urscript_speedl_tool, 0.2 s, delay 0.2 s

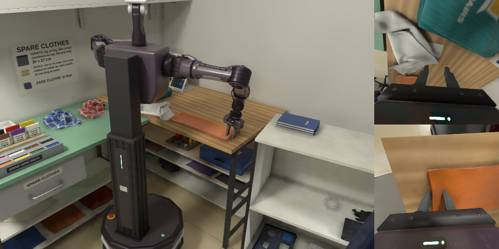R 271 845 1622, -12 99 10, -77 -16 62, 30. L -210 690 2100, 31 95 -3, 34 -8 94, 39. Base. Camera 1661, 1 43 90, 100 -2 0

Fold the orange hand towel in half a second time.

speedl(in_tool([0.004, 0.011, 0.002, -0.16, 0.00, 0.00]), a=5) # right
rq_move(213) # right
speedl(in_tool([0.000, 0.000, 0.000, 0.00, 0.00, 0.00]), a=5) # left
rq_move(164) # left
set_base([0.000, 0.000, 0.00])
